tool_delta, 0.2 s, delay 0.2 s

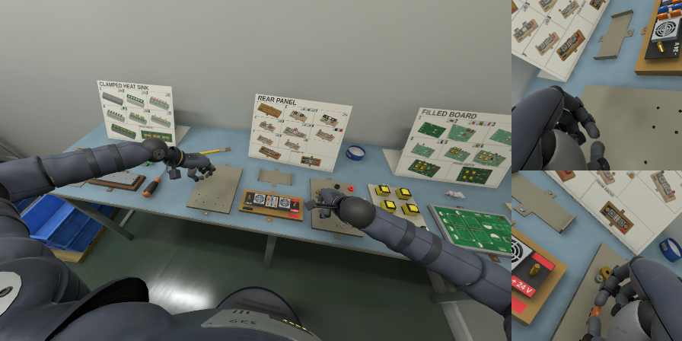R 236 564 303, -2 100 3, 14 -3 99, 6, tips 18 32 107, 18 60 108, 6 45 64, -10 42 57, -22 41 52. L -202 533 421, 0 100 0, -82 0 -57, 0, tips 18 -37 107, 18 -57 108, 6 -43 74, -10 -41 66, -22 -39 59. Base. Camera 1427, 0 76 66, 100 0 0

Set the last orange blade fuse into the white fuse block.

R603522498497502499494t500503498i500496498m500500500r500500500l501499500 L500500500t500500500i500500500m500500500r500500500l500500500 B500500500
